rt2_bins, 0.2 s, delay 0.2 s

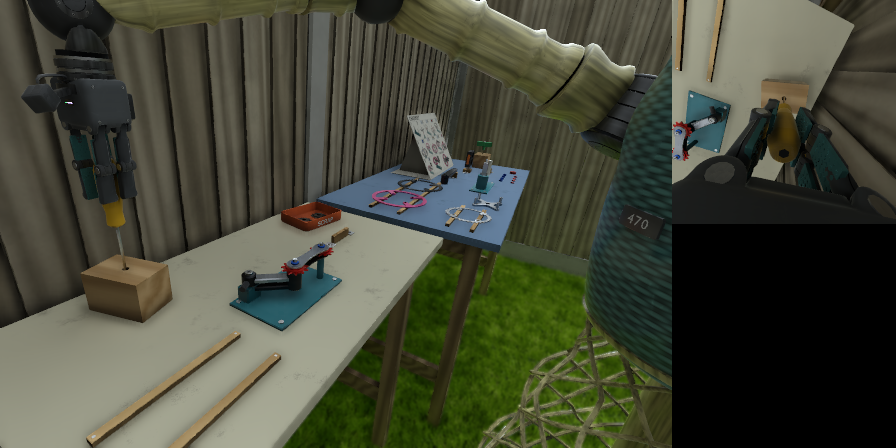R 936 -77 211, 0 0 -100, 90 -45 0, 25. Camera 609 415 369, -2 -93 -38, -100 0 6

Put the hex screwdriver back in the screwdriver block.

0 128 128 119 128 128 128 255
